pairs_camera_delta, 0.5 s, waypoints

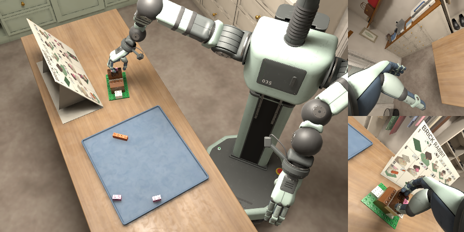R -244 -209 1546, -1 60 80, -98 14 -12, 30, tips 12 18 104, 20 60 106, 6 61 105, -8 35 50. L 265 230 927, 0 57 82, 41 -75 52, 81, tips 13 10 103, 18 -89 104, 3 -89 105, -11 -90 102. Base. Camera 1280, 0 -58 -82

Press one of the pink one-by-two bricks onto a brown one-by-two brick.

R: position x=+36 y=+164 z=-108 rotation rx=+0.4 ry=-16.3 rz=-22.4 grip=+5 thumb thumb_x=+1 thumb_y=-2 thumb_z=+0 index index_x=+0 index_y=+3 index_z=+0 middle middle_x=-1 middle_y=+3 middle_z=+1 ring ring_x=+0 ring_y=-1 ring_z=+5 | L: position x=+0 y=+1 z=+0 | base forward=+0 left=+0 turn_left=+0.0
